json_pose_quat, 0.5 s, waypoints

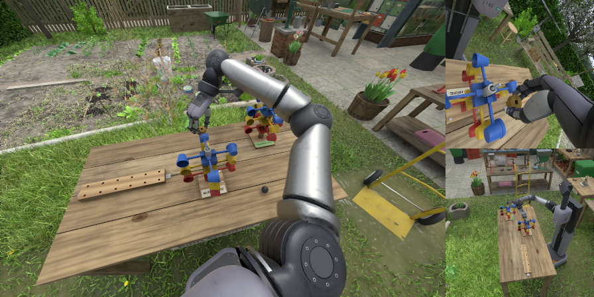R 469 -188 301, 1 0 -100, -27 96 0, 21, tips 12 23 104, 20 56 105, 5 57 106, -8 36 47. Base. Head -33 50. Camera 116 -43 645, 54 -35 -77, -54 -84 0
{"arm": {"position": [0.469, -0.188, 0.301], "rotation": [0.008, -0.134, 0.991, 0.001], "gripper": 0.021, "thumb": [0.012, 0.023, 0.104], "index": [0.020, 0.056, 0.105], "middle": [0.005, 0.057, 0.106], "ring": [-0.008, 0.036, 0.047]}, "base": [0.000, 0.000, 0.000], "head": [-0.576, 0.871]}

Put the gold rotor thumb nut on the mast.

{"arm": {"position": [0.444, -0.173, 0.303], "rotation": [0.009, -0.185, 0.983, 0.004], "gripper": 0.006, "thumb": [0.013, 0.040, 0.099], "index": [0.019, 0.048, 0.103], "middle": [0.005, 0.047, 0.102], "ring": [-0.008, 0.035, 0.047]}, "head": [-0.573, 0.871]}
